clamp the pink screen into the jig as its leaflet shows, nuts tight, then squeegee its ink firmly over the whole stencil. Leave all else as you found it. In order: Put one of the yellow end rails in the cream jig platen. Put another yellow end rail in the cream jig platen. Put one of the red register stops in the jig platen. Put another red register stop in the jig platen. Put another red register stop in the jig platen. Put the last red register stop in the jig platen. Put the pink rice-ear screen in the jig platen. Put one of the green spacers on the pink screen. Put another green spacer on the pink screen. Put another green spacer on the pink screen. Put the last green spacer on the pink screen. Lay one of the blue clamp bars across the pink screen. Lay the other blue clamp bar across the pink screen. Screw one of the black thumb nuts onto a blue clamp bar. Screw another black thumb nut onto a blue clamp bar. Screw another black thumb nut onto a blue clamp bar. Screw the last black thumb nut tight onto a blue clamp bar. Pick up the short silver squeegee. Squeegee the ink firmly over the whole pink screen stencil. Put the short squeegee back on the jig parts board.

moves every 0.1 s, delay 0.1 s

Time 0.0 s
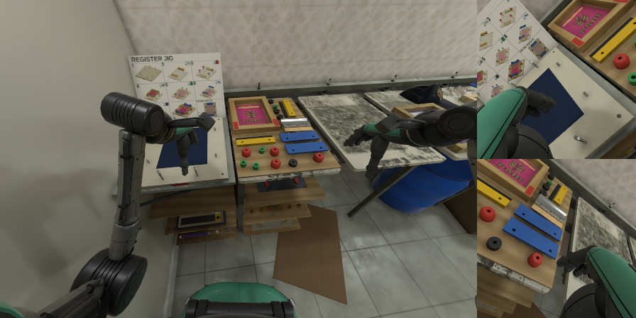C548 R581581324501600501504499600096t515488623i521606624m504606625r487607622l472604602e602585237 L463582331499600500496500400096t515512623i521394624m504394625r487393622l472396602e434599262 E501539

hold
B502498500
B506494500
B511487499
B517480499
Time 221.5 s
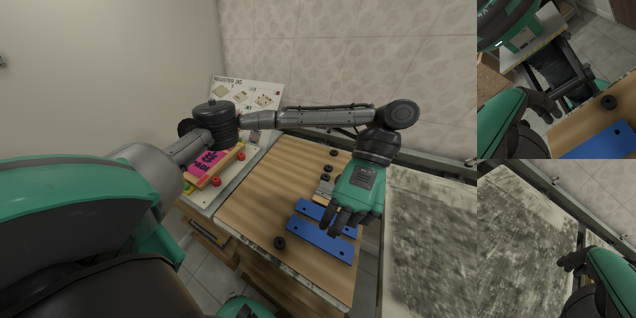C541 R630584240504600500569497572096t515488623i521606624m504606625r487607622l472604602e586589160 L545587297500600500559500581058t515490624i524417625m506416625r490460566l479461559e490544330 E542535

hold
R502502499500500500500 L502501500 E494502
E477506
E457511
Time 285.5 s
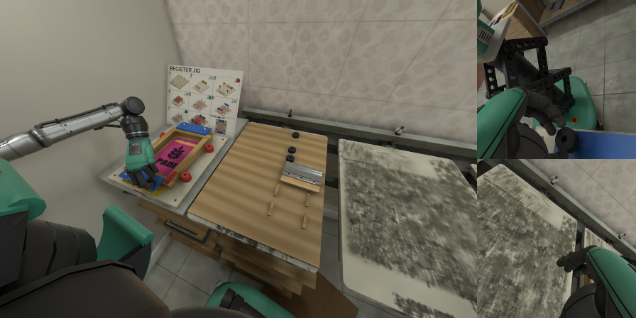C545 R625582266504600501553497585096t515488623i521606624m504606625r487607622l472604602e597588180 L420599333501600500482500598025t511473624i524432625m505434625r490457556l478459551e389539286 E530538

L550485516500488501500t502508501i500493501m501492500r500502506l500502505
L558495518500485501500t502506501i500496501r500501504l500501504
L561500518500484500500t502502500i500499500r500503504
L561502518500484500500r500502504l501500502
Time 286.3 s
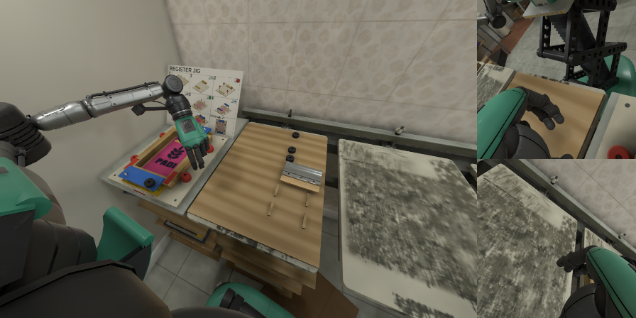C545 R625582266504600501553497585096t515488623i521606624m504606625r487607622l472604602e597588180 L461591344500600499447500585040t514481624i523426625m506426625r490461564l479460557e403534307 E530538

L520502507501495499500
L508502503500498499500l500500501
hold
hold
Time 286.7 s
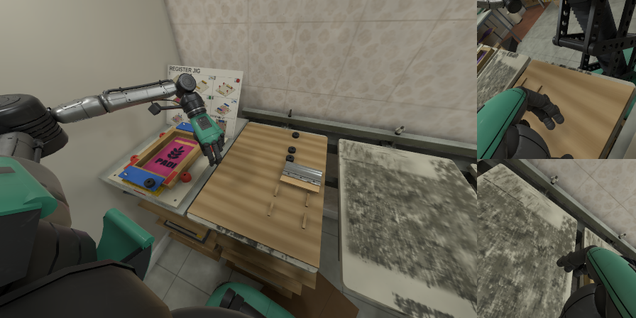C545 R625583266504600501553497585096t515488623i521606624m504606625r487607622l472604602e597588179 L470591347500600500440500580040t514481624i523426625m506426625r490460566l478460559e408534311 E530538

Ll501501500
hold
L501502502
hold
hold
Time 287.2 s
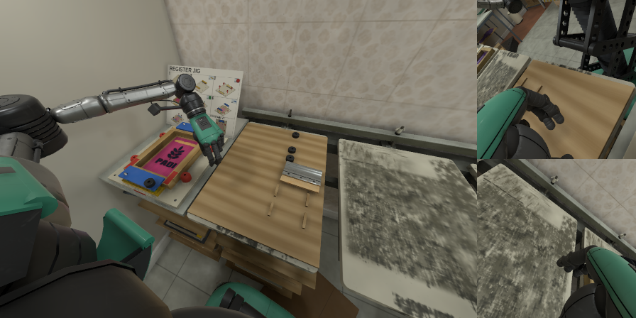C545 R625583266504600501553497585096t515488623i521606624m504606625r487607622l472604602e597588180 L470591347500600500440500580040t514481624i523426625m506426625r490460566l479461559e407534311 E530538

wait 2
L503501503501500501500
L506500507503500502500
L511498514505499504500
L518496521507499506500
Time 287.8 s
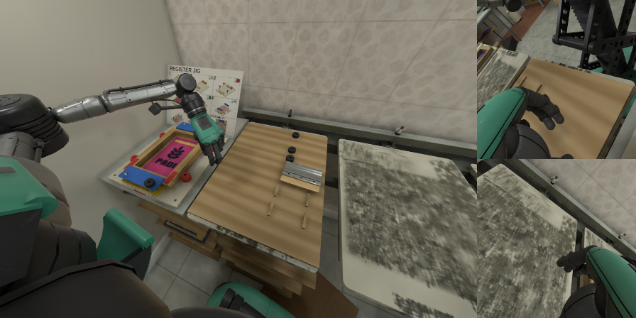C545 R625582266504600501553497585096t515488623i521606624m504606625r487607622l472604602e597588180 L470591348499600502440498580040t514481624i523426625m506426625r490460566l479461559e408533312 E530538

L526495526509498507500
L534493530511497507500e514503510
L542492531512496505500e516509511
L550493531512495503500e520513512
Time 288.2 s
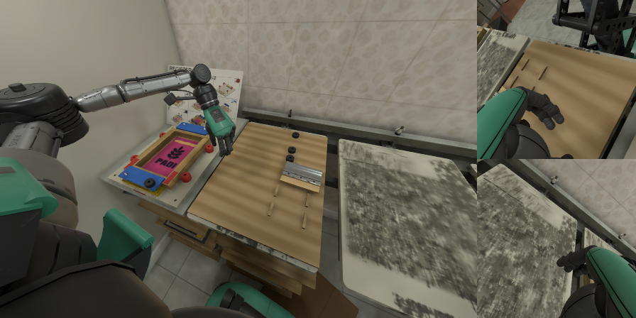C545 R625583267504600501553497585096t515488623i521606624m504606625r487607622l472604602e597588180 L479589358491599513439484577040t514481624i523426625m506426625r490460566l479461559e417533318 E530538

L559495529512493501500e524517512
L565495525510491498500e526521510
L567498519508489496500e526526507
L566502514504487493500e526531504
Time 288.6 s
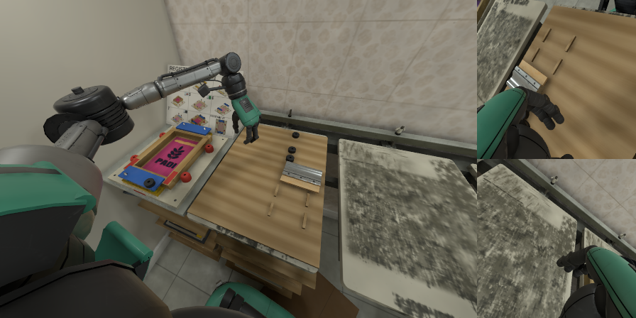C545 R625582266504600501553497585096t515488623i521606624m504606625r487607622l472604602e597588179 L501585369487596526432472568040t514481624i523426625m506426625r490460566l479461559e435539326 E530538

L563507510501485491500e523535499
L558512507497483490500e520537495
L551517504494482490500e516537492
L543521502491482491500e512537490
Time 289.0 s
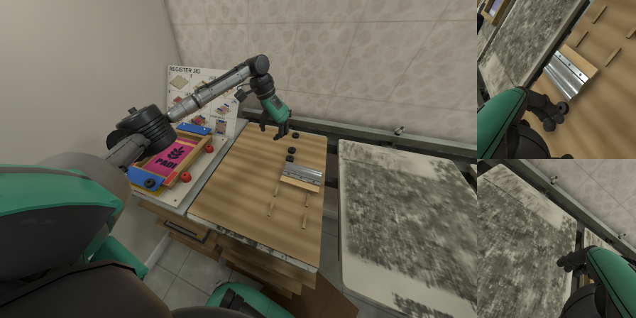C545 R625583267504600501553497585096t515488623i521606624m504606625r487607622l472604602e597588180 L526587371492596525417479552040t514481624i523426625m506426625r490460566l479461559e454552327 E530538

L535523500490483493500e507535488
L527525498489485494500e502532487
L521523498490487495500e497528488
L515521498492489497500e493523490
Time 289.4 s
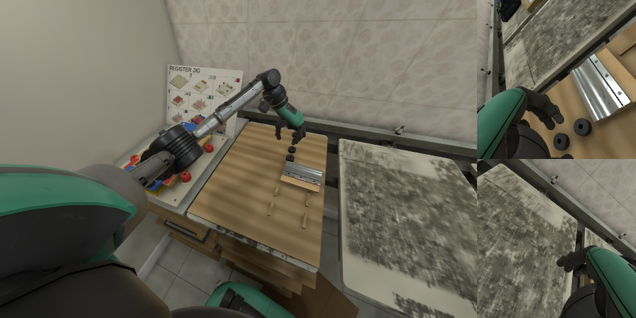C545 R625582266504600501553497585096t515488623i521606624m504606625r487607622l472604602e597588179 L541595369497600509406494534040t514481624i523426625m506426625r490460566l479461559e466563322 E530538

L511516498494493498500e489518493
L507509500e485512496
L504504501499499499500
hold
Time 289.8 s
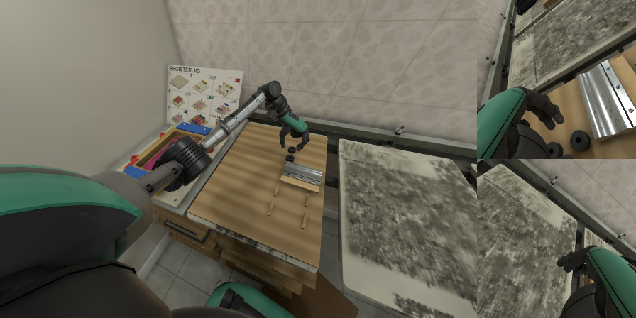C545 R625582266504600501553497585096t515488623i521606624m504606625r487607622l472604602e597588180 L545601367500600500403500524040t514481624i523426625m506426625r490460566l479461559e470568319 E530538

hold
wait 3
L504503503
hold
hold
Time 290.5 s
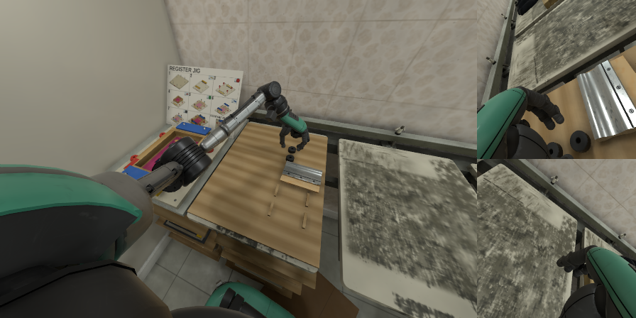C545 R625582266504600501553497585096t515488623i521606624m504606625r487607622l472604602e597588180 L545601367500600501403500524040t514481624i523426625m506426625r490460566l479461559e470569319 E530538

hold
L502504502499494500500
L502507501499488500500t501499500i500501500m500501500
L502510501499482501500
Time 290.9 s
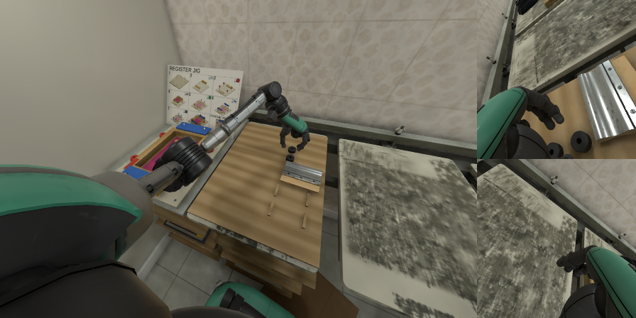C545 R625582266504600501553497585096t515488623i521606624m504606625r487607622l472604602e597588180 L545602368500600500402500521040t514481624i523426625m506426625r490460566l479461559e470569319 E530538

L502511501499479501500
L502512502500477500500
L502512501500477500500
L502511501500480500500
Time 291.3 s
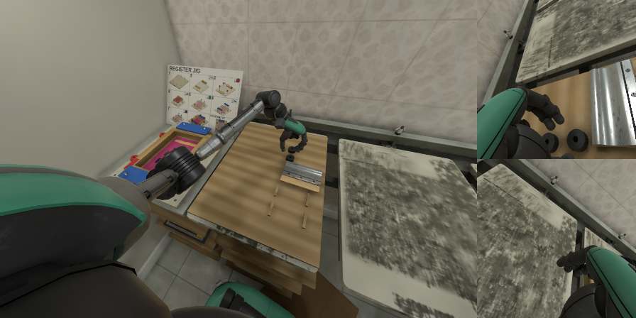C545 R625582266504600501553497585096t515488623i521606624m504606625r487607622l472604602e597588180 L545605367500600500400500493038t515480624i523427625m506427625r490460566l479461559e464574317 E530538

L502508501499485500500
L503506501499492500500
hold
hold
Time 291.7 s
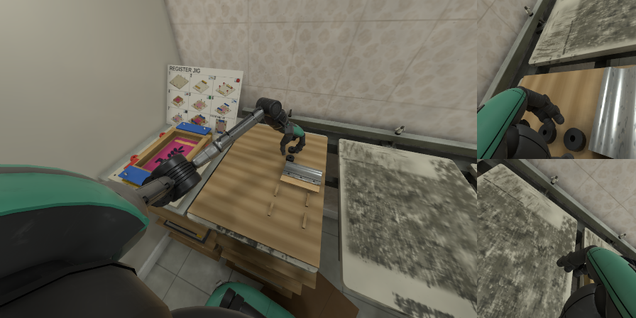C545 R625582266504600501553497585096t515488623i521606624m504606625r487607622l472604602e597588180 L545608367500600499404500472038t515480624i523427625m506427625r490460566l479461559e461578315 E530538

L502502502500500500500
L502504501
L503510499
L505518496
L505521497
